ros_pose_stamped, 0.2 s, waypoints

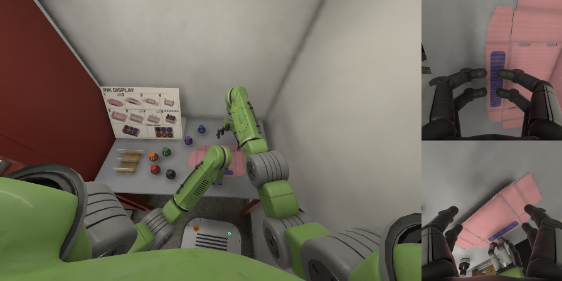R 539 -38 99, -16 -2 -99, -53 -84 11, 114, tips 19 -65 147, 18 64 147, -18 65 147, -18 -65 147. L 374 19 23, 14 2 -99, 98 10 14, 14, tips 18 15 130, 18 -15 131, -18 -15 131, -18 15 131. Base. Camera 103 10 719, 56 7 -82, 13 -99 0
right_pose: {position: {x: 0.5389, y: -0.0376, z: 0.0995}, orientation: {x: 0.956, y: -0.281, z: -0.076, w: 0.033}}
right_gripper: {position: 0.1137}
right_thumb: {thumb_x: 0.0186, thumb_y: -0.0654, thumb_z: 0.1468}
right_index: {index_x: 0.0184, index_y: 0.0643, index_z: 0.1470}
right_middle: {middle_x: -0.0184, middle_y: 0.0650, middle_z: 0.1467}
right_ring: {ring_x: -0.0184, ring_y: -0.0647, ring_z: 0.1465}
left_pose: {position: {x: 0.3745, y: 0.0186, z: 0.0233}, orientation: {x: 0.667, y: 0.741, z: 0.056, w: 0.046}}
left_gripper: {position: 0.0143}
left_thumb: {thumb_x: 0.0184, thumb_y: 0.0150, thumb_z: 0.1304}
left_index: {index_x: 0.0184, index_y: -0.0153, index_z: 0.1308}
left_middle: {middle_x: -0.0184, middle_y: -0.0151, middle_z: 0.1306}
left_ring: {ring_x: -0.0184, ring_y: 0.0154, ring_z: 0.1306}
base: {forward: 0.0000, left: 0.0000, turn_left: 0.000}

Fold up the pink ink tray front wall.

right_pose: {position: {x: 0.5091, y: -0.0099, z: 0.0800}, orientation: {x: 0.989, y: -0.075, z: -0.123, w: 0.020}}
right_gripper: {position: 0.1136}
right_thumb: {thumb_x: 0.0186, thumb_y: -0.0653, thumb_z: 0.1469}
right_index: {index_x: 0.0184, index_y: 0.0644, index_z: 0.1468}
right_middle: {middle_x: -0.0184, middle_y: 0.0647, middle_z: 0.1463}
right_ring: {ring_x: -0.0184, ring_y: -0.0642, ring_z: 0.1464}
left_pose: {position: {x: 0.3755, y: 0.0179, z: 0.0217}, orientation: {x: 0.668, y: 0.741, z: 0.054, w: 0.045}}
left_gripper: {position: 0.0138}
left_index: {index_x: 0.0184, index_y: -0.0153, index_z: 0.1309}
left_middle: {middle_x: -0.0184, middle_y: -0.0153, middle_z: 0.1307}
left_ring: {ring_x: -0.0184, ring_y: 0.0155, ring_z: 0.1305}
base: {forward: 0.0001, left: 0.0000, turn_left: 0.000}
